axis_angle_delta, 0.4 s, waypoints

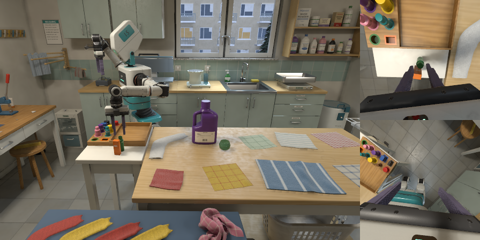R 293 -84 386, 0 0 -100, 0 -100 0, 128. L 345 571 124, 0 1 -100, -94 35 0, 43. Base. Camera 620 1790 681, -46 -81 -37, -87 49 0

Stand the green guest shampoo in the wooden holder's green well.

right position: 0.0 0.0 0.0
left position: -0.2 0.0 -5.6; rotation: -0.45 -0.55 0.70 0.6
base: 0.0 0.0 0.0
